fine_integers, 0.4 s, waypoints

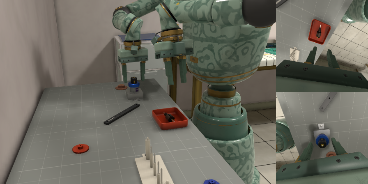R 421 -20 78, 0 1 -100, 100 -5 0, 62. L 377 253 142, 0 26 -97, -100 1 0, 35. Base. Camera 778 968 399, -33 -88 -34, -93 36 -3
42122,-1992,7803,-22768,-21564,-62,6197,37656,25280,14160,-20733,20914,2723,3458,0,0,0

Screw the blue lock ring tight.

42207,-2037,13282,-19759,-24349,-88,6197,37659,25288,14167,-20733,20914,2715,3458,3,11,1
